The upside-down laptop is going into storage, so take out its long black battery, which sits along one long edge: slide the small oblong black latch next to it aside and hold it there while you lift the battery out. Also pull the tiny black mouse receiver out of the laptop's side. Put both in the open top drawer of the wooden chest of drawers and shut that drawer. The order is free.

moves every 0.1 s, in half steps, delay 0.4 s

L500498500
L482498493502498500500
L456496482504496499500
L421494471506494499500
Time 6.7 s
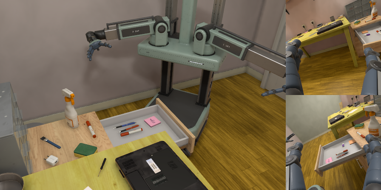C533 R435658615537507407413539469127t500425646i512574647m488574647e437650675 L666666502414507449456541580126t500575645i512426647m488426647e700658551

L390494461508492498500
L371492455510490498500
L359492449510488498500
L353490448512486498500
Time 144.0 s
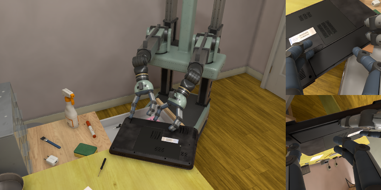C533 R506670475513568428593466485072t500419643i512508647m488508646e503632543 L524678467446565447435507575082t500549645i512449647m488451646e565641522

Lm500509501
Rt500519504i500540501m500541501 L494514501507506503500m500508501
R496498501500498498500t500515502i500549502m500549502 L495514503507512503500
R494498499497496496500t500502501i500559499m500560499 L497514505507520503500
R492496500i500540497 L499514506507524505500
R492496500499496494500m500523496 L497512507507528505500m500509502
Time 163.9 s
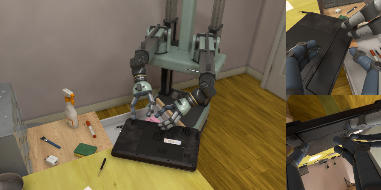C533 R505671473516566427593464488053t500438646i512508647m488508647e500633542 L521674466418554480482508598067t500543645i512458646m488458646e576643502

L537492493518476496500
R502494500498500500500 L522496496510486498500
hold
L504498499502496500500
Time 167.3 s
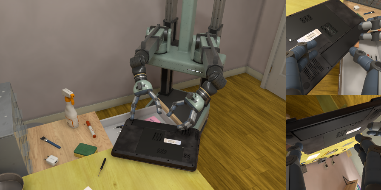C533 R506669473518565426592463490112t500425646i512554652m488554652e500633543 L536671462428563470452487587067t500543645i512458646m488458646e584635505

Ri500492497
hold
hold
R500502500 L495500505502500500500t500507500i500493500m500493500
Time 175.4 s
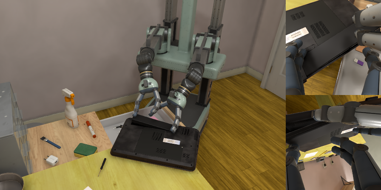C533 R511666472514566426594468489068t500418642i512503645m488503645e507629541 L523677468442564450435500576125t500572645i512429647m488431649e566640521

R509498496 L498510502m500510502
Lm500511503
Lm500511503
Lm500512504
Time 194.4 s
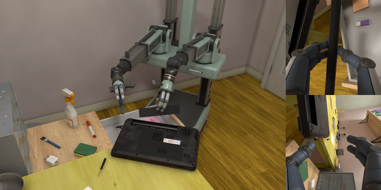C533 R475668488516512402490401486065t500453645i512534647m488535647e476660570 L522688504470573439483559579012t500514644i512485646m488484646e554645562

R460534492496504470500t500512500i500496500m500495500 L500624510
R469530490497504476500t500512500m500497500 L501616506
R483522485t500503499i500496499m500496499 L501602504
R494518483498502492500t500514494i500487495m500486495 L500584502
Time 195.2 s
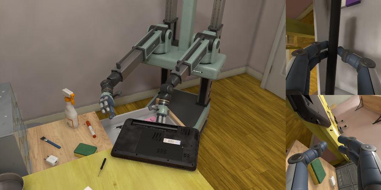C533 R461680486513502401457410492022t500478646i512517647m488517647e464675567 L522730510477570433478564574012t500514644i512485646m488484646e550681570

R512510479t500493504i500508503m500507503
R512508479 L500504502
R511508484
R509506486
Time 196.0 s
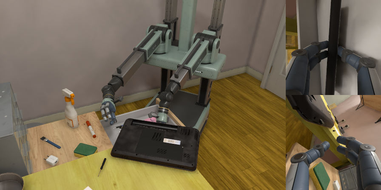C533 R463685478513502401455411493015t500483645i512515646m488515646e466679561 L522743510477570433478564574012t500514644i512485646m488484646e550690569

R504498499 L500500500t500474486i500525488m500524489
R505500497t500506498i500496499m500496499 Lt500491496i500509497m500509497
R507500495t500501500i500500501m500499500 L500500502t500501500i500499500m500499500
R509500492t500508497i500494498m500493498 L499500504t500503500i500497500m500497500
R511500492t500498501i500501500m500501500 L498498509t500504500i500495500m500495500
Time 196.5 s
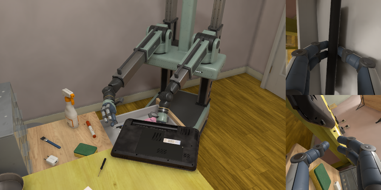C533 R463686477513502401455411493016t500483645i512516646m488515646e467680560 L522743510477570433478564574012t500514644i512485646m488484646e550690570

R511500492t500506498i500495498m500495498 L496498513t500518501i500482500m500483500
R511500492t500497502i500502501m500503501 L495496517t500524500i500481500m500481500
R511500492i500501501m500502501 L496496519t500524499i500485500m500485500
R513500491 L494498522t500523500m500493500
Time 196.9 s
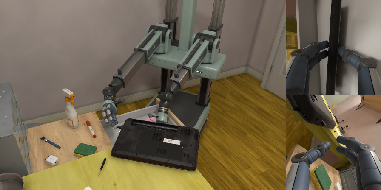C533 R464686477513502401455411493011t500486644i512514646m488513646e468680559 L522743510477570433478564574017t500517645i512483647m488482647e550690570

R511500492 L495498524t500521500i500498500
R511500492 L495488525t500520501
R511500492 L495474527t500519501
R511500492 L497454525500502498500t500517501
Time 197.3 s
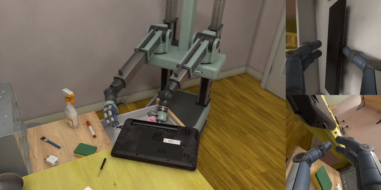C533 R466686475513502401455411493009t500487645i512513646m488512646e469680558 L521742512477570433478564574047t500530644i512466647m488466647e550690572

R511500492 L502436520497506496500t500511501
R511500492 L519422504495516493500t500496501
R511500492 L538418486492526489500t500487501
R511500492 L560420465489538486500t500486501
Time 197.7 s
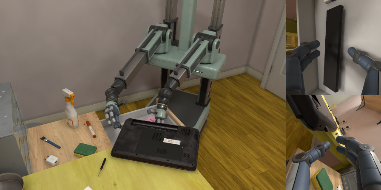C533 R468686474513502401455411493012t500485646i512514646m488514646e470680557 L520740516477570433478564574061t500542644i512464647m488464647e549688575

L574422451487546484500
R505498497 L582422443484552483500
L585422438482554481500t500498500
L587422438482556479500
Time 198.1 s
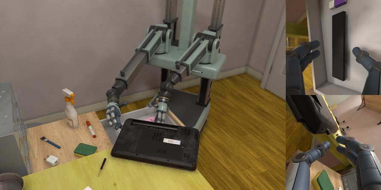C533 R469687472513502401455411493012t500485646i512514646m488514646e472681555 L523729518475570433486566574066t500547645i512464647m488464647e553679577

L587424438482556481500
L583426434481554486500
L578428431480552492500
L573436424476548505500
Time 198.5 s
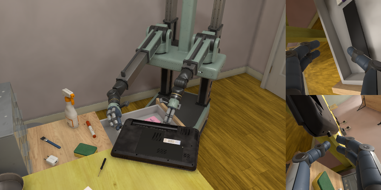C533 R470687472513502401455411493012t500485646i512514646m488514646e473681555 L535717509464568436511571570057t500538646i512464647m488464647e568670570

L567442417475546517500
L562448412475542527500
L557450409474540534500
L557452407473540538500
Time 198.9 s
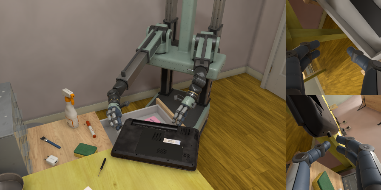C533 R471687472513502401455411493012t500485646i512514646m488514646e473681555 L548705499451566443537575555056t500537646i512464647m488464647e584662558

L556454405471538538500
L556454405473538540500
L555456407473538538500
L549460417476534535500
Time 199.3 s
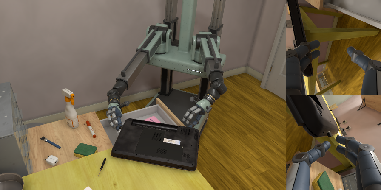C533 R471687472513502401455411493012t500485646i512514646m488514646e473681555 L558696485431552450538585535056t500537646i512464647m488464647e602662541

L541466431480528531500
L527476454488518521500
hold
hold
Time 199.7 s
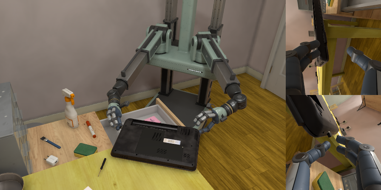C533 R471687472513502401455411492012t500485646i512514646m488514646e473681555 L567689470412528461524596515056t500537646i512464647m488464647e618668519

hold
hold
L483500497t500495500i500505500m500505500
L465502491
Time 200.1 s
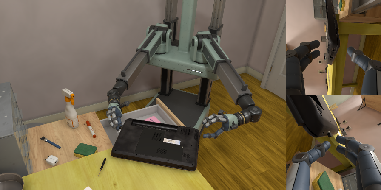C533 R471687472513502401455411492012t500485646i512514646m488514646e473681555 L572684461405513471512599504056t500537646i512464647m488464647e626673503

L448504486t500495500i500505500m500505500
L439506482t500495500i500505500m500505500
L433506483t500495500i500505500m500505500
L435506482t500494500i500505500m500505500
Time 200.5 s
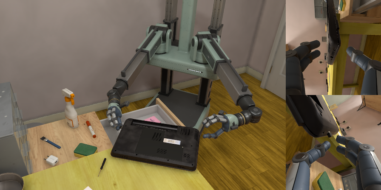C533 R471687472513502401455411493012t500485646i512514646m488514646e473681555 L571684461405512471512599504053t500535646i512466647m488465647e626673503

L448504486t500494500i500505500m500506500
L465502491t500494500i500505500m500506500
L481500496t500494500i500505500m500505500
Lt500494500i500505500m500506500
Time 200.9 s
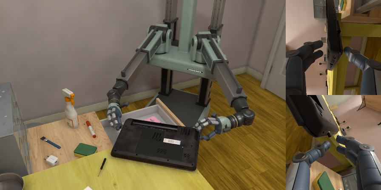C533 R471687472513502401455411492012t500485646i512514646m488514646e473681555 L561686458405512471512599504041t500530646i512472647m488471647e619674500

Lt500500499i500505500m500506500
Lt500492497i500506498m500506498
Lt500476490i500517494m500517494
Lt500463480i500527488m500527488
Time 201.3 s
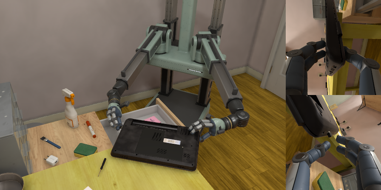C533 R471687472513502401455411492012t500485646i512514646m488514646e473681555 L556686456405512471512599504029t500523646i512477647m488477647e613675498

Lt500460477i500529486m500530486
Li500530486m500531486
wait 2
R504498499t500503499i500498500m500499500
R508498498500500498500t500510496i500493498m500493498
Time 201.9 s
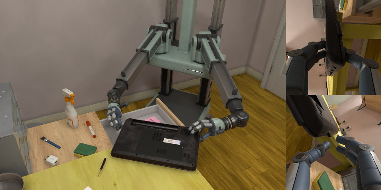C533 R471687472513502401455411492012t500485646i512514646m488514646e473681555 L555686456405512471511599504025t500521645i512479646m488479646e612675498

R512498498499500496500t500504498i500497499m500497499
R514498497501500496500t500510496i500492497m500492497
R513498495501500496500t500496502i500502501m500502501
R511498496
R508498498500500498500i500504502
R504498499t500496502
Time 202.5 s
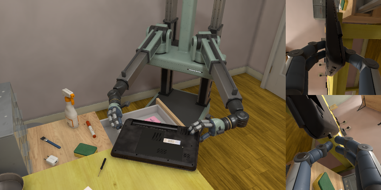C533 R472687471513502401454412493001t500492643i512510645m488510645e474681554 L555686456405512471511599504025t500521645i512479646m488479646e612675498

hold
hold
R506500499495500497500t500497501
R510500498489500496500
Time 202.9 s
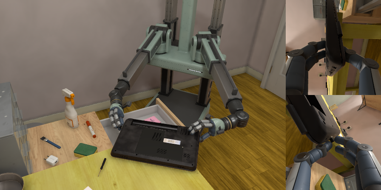C533 R473687471513502401452412492004t500489644i512510646m488510646e475681554 L555686456405512471511599504025t500521645i512479646m488479646e612675498

hold
Rt500496502
Rt500495502
hold
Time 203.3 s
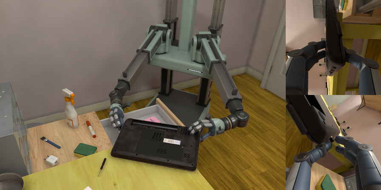C533 R473687471513500401451413493006t500489645i512512647m488511646e475681554 L555686456405512471511599504025t500521645i512479646m488479646e612675498

Rt500495502
Rt500494502
Rt500503501i500495500m500496500
R506498499
Rt500504501i500495500
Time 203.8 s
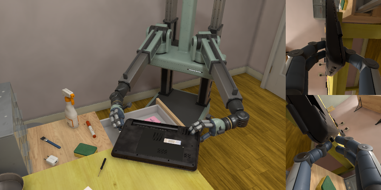C533 R474687470512497401451413497006t500489645i512512647m488511646e476683554 L556686456405512471511599504025t500521645i512479646m488479646e613675498

Rt500504500i500500499m500496500
Rt500501499i500497499m500501500
Rt500514492i500486493m500490495
Rt500526483i500474487m500480489
Rt500534474i500467480m500473483
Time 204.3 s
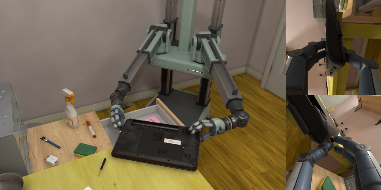C533 R474687470512497401451413497000t500492646i512510648m488508646e476684554 L556686456405512471511599504025t500521645i512479646m488479646e613675498

Rt500532476m500478486
R504496501i500469482
Rm500481488
hold
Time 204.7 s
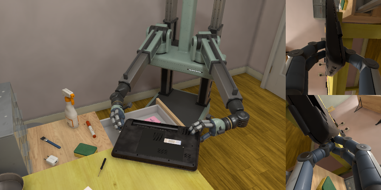C533 R474687470513497401450413496000t500496644i512509647m488501643e476684553 L556686456405512471511599504025t500521645i512479646m488479646e613675498

hold
R502496502
R500496502
R496496503
R495496503
R492496502t500527480i500471483m500483490
R490496502t500522485i500475487m500487493
Rt500518489i500479490m500491496
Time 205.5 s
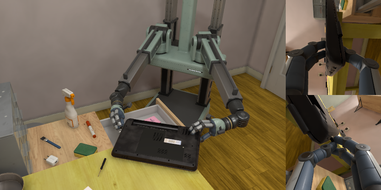C533 R474687470513497401450413496000t500499642i512508646m488499642e476684554 L556686456405512471511599504025t500521645i512479646m488479646e613675498

Rt500513493i500484493m500495498
Rt500516490i500482491m500493496
R496498503t500519488i500479489m500489494
Rt500523484i500477487m500486491
